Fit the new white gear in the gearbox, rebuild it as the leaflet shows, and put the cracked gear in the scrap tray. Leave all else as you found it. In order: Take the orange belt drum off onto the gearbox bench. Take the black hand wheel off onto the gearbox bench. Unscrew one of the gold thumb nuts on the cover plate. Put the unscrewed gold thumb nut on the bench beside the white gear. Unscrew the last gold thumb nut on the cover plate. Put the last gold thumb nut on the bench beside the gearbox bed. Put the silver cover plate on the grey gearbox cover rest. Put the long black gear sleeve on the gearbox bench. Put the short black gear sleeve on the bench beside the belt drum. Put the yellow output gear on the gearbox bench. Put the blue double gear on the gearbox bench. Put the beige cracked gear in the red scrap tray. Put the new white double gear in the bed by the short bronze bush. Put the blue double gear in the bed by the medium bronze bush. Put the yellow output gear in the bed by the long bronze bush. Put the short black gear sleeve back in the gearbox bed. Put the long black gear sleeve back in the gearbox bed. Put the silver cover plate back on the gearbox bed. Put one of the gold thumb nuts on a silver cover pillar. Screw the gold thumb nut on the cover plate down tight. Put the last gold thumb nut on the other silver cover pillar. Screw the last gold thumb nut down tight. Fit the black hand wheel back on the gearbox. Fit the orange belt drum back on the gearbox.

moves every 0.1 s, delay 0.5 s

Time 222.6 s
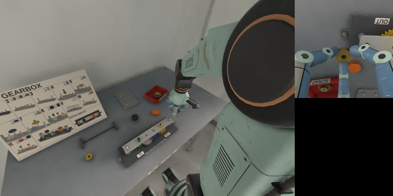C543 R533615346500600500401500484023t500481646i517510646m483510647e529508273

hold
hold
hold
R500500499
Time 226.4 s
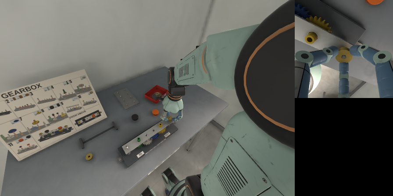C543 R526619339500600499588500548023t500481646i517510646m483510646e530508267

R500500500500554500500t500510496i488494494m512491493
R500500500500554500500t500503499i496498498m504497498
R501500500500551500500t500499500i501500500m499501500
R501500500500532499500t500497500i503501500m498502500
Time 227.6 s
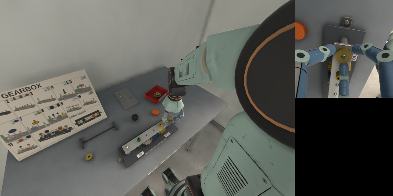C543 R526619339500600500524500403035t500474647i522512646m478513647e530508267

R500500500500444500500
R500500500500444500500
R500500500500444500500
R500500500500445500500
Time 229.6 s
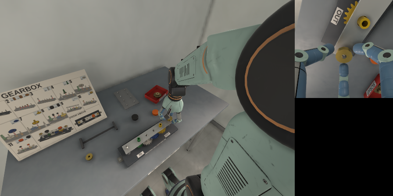C543 R526619339500600500437500578038t500473647i524513646m476514647e530508267

R500499500500445500500
R500500500500444500500
R500500500500444500500t500506500i496498500m505497500
R500500500500444500500
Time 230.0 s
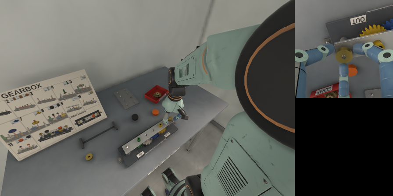C543 R526619339500600500400500505038t500473647i524513646m476514647e530508267

R500500500500449500500t500506500i496498500m505497500
R500500499500468500500t500506500i496498500m505497500
R500500499501488500500t500503500i496498500m505497500
Rt500501499i496498500m501500499
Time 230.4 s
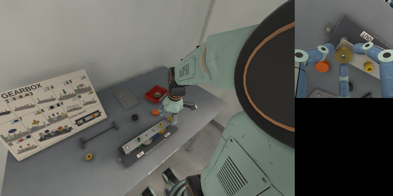C543 R526619339500600499429499429038t500473647i524513646m476514647e530508267

R500500500500500500500t500504499i499500500m503499499
Rt500509497i494497497m509495496
R499500500500504500500t500513495i489494494m515492493
R499500499500523500500i489493494
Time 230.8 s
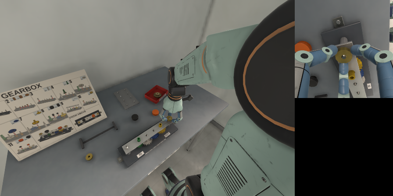C543 R526619339500600499481499402026t500479648i519510647m481510647e529508267

R500500499500544500500t500512495i488493494m514491493
R500500500500554500500t500513494i485494493m515490492
R500500500500556500500t500515493i484494492m516489491
R500500500500556500500i483494491m517488490
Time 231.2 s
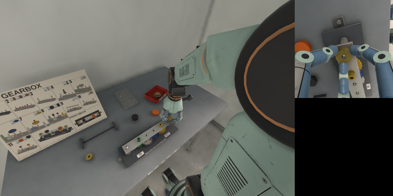C543 R526619339500600500481500402024t500480647i517510647m482510647e530508267

R500500500499556500500
R499500500500555500500m517487490
R499500500500556500500
R500500500500556500500
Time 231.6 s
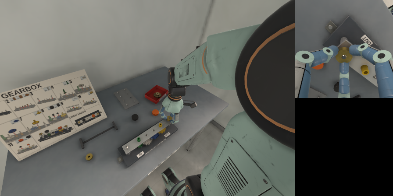C543 R526619339500600500426500433022t500481647i518508646m484511647e530508267

R500500500500555500500
R500500500500555500500
R500500500500556501500
R500500500500556500500
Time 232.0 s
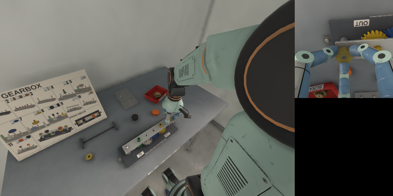C543 R526619339500600500400500510022t500481647i517509646m483510647e530508267

R500500500500556500500
R500500500500555500500i482494491m516487490
R500500500500556500500
R500500500500556500500
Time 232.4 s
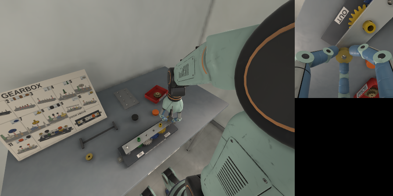C543 R526620339500600500440501580022t500481647i517509646m483510647e530508267

R501500500500555500500
R501500500500555500500
R501500500500556500500
R501500500501556500500
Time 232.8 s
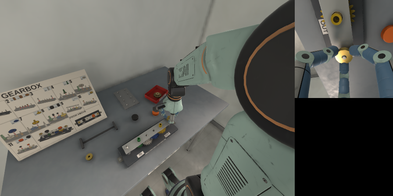C543 R526620339501600499520500598022t500481647i517509646m483510647e530508267

R501500499501556500500i483495492m516487490
R501500499500556500500
R501500499500556500500
R500500499500556500500
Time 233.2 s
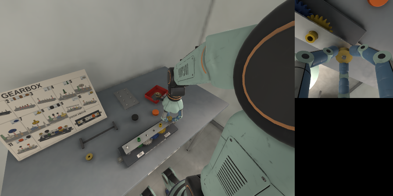C543 R526620339500600499586500552022t500481647i517509646m483510647e530508268

R500500499500556500500t500511495i487496494m513490493
R500500499500555500500t500504498i495499498m504496498
R500500499500552500500t500499500i501500500m499500500
R500500499500533500500t500497500i503502500m497501500
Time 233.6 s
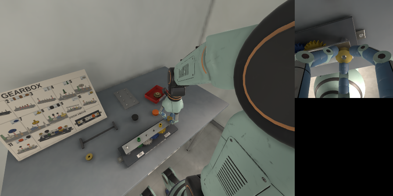C543 R526620339500600499596500471022t500481647i517509646m483510647e530508267

Rt500495500i504503500m496502500
Rt500493499i506505500m494504499
Rt500495499i504503500m496503499
Rt500498500i501501501
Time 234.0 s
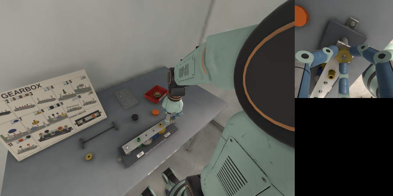C543 R526620339500600500543500410024t500480647i518509646m482510647e530508267

R500500500500496500500
R500500500500477500500
R500500500500456500500
R500500500500447500500
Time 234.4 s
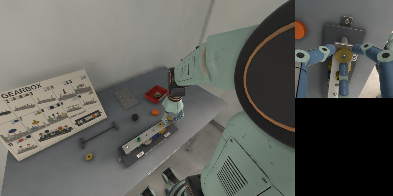C543 R526620339500600500525500403036t500473647i523513646m478513647e530508267

R500500500500445500500
R500500500500444500500
R500500500500444500500
R500500500500444500500
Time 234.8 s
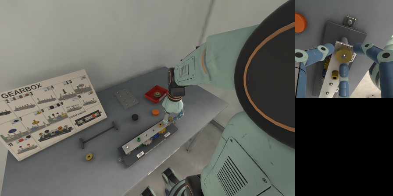C543 R526620339500600500547500412038t500473647i523513647m476514646e530508267

R500500500500444500500
R500500500500445500500
R500500500500444500500
R500500500500444500500
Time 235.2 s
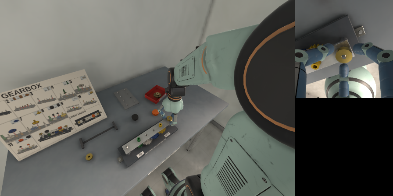C543 R526620339500600500597500475038t500473647i523513647m476514646e530508267

R500500500500445500500
R500500500500445500500
R500500500500445500500
R500500500500445500500
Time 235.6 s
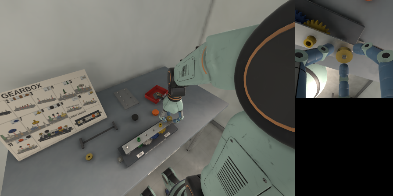C543 R526620339500600500583500555038t500473647i523513647m476514646e530508267

R500500501500444500500
R500500501500444500500
R500500500500445500500
R500500500500444499500
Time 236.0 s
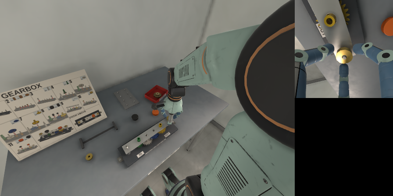C543 R526620339500600500515500599038t500473647i523513647m476514646e530508267

R500500500500444499500
R500500500500445500500
R500500500500445500500
R500500500500444500500
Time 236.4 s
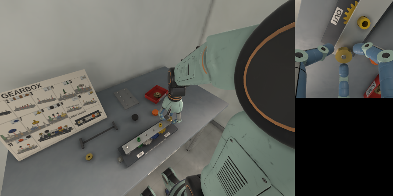C543 R526620339500600500437500577038t500473647i523513647m476514646e530508267

R500500500500443500500
R500500500500444500500
R500500500500445500500t500506500i495497500m503498501
R500500500500445500500
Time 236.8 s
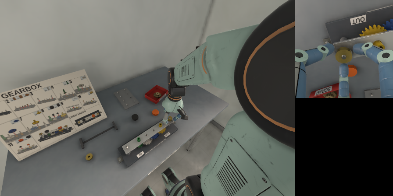C543 R526620339500600500400500506038t500473647i523513647m476514646e530508267

R500500500500448500500t500506499i494497499m504498500
R500500499500467500500t500506500i494497500m505497500
R500500499500488500500t500501500i497499500m505497500
Ri500500499m505497500
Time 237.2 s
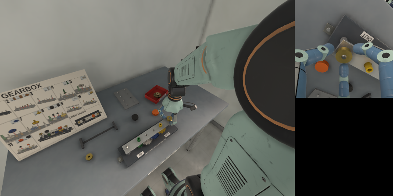C543 R526620339500600500429500429037t500473647i523513647m476514646e530508267

R500500500t500505498i495496497m504498498
R500500500500504500500t500510496i489493495m509496495
R500500500500523500500t500512495i486491493m512494493
R500500500500544500500
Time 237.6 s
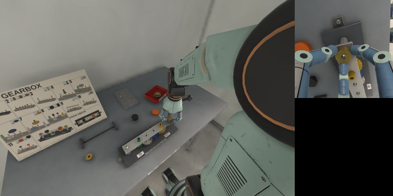C543 R526620339500600499482499402026t500479647i517510648m481511647e529508268

R500500500500554500500t500512495i486492493m511493494
R500500500500556500500t500513495i484491492m513492494
R500499500500556500500t500514494i483490491m514491492
R500499500500556500500t500514494i482489491m515491492
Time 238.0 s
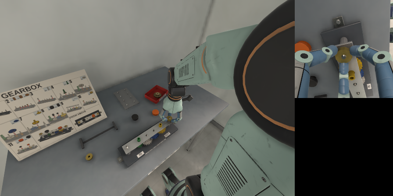C543 R526620339500600499476499403024t500479647i517510647m483510647e530508267

R500500500500556500500i482489490
R500500500500555500500
R500500500500556500500
R500500500500556500500
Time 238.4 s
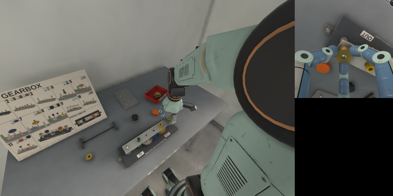C543 R526620339500600500414500449023t500480647i517510647m483510646e529508267

R500500500500556500500
R500500500500556500500
R500500500500556500500
R500500500500556500500
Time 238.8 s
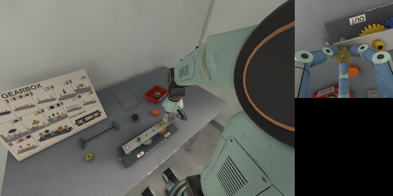C543 R526620339500600500404500529023t500480647i516510647m483510646e530508267

R500500500500556500500
R500500500500555500500
R500499500500556500500
R500499500500556500500
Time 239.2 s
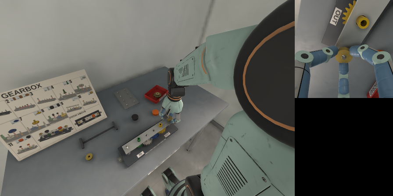C543 R526620339500600500458500591023t500480647i516510647m483510646e530508267

R500500500500556500500
R500500500500556500500
R500500500500556500500
R500500500500556500500
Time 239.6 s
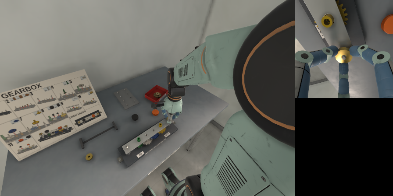C543 R526620339500600499539500592023t500480647i516510647m483510646e530508268

R500500499500555500500i483488491m516492492
R500500499500556500500
R500500500500556500500
R500500500500556499500t500511495i486492493m511494494
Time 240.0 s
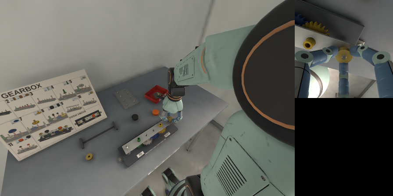C543 R526620339500600499595500532023t500480647i516510647m483510646e529508268

R500500500500555499500t500504498i495497498m504498498
R500500500500552500500t500499500i501501500m499500500
R500500500500533500500t500497500i503502500m497501500
R500500500500512500500t500495500i504503500m496502500
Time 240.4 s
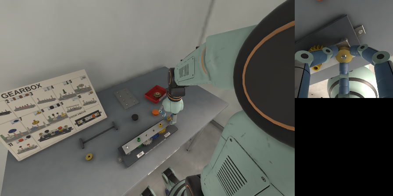C543 R526620339500600499587500451023t500480647i517509647m484510646e530508268

Rt500494500i506504500m494503500
Ri504503499m496502500
Rt500499499
R500500500500496500500
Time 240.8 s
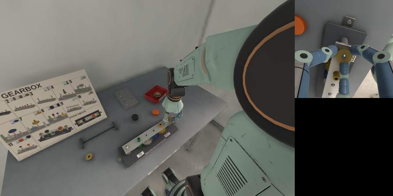C543 R526620339500600500529500404026t500478647i518510647m482511647e530508268

R500500500500477500500t500501500
R500500500500456500500
R500500500500446500500
R500500500500444500500
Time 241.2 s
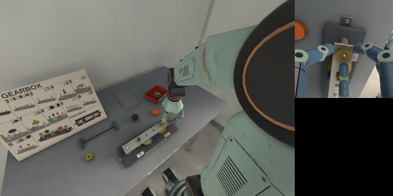C543 R526620339500600500525500403038t500472647i523514647m477513646e530508268

R500500500500444500500
R500500500500445500500
R500500500500444500500i500499500
R500500500500444500500
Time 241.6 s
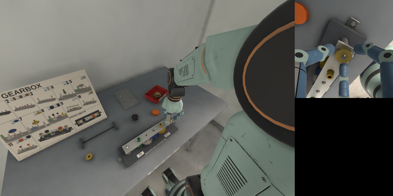C543 R526620339500600500564499423038t500473647i524514646m477513646e530508268

R500500500500444500500
R500500500500444500500
R500500500499445500500
R500500500499445500500
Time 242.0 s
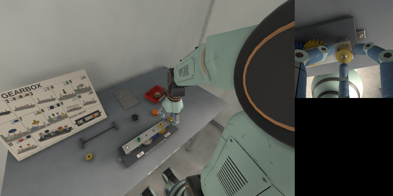C543 R526620339500600500600500496038t500473647i524514646m477513646e530508267

R500500500500444500500
R501500500500444500500
R500500500500444500500
R500500500500445500500
